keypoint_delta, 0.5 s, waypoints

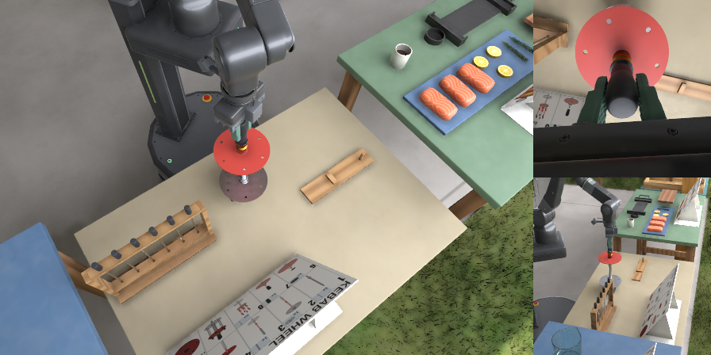R -34 670 455, 0 100 0, 58 0 82, 29. Base. Camera 1000, 3 89 45, 100 -3 0

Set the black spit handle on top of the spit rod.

R500506501515499524484499475 B500500500
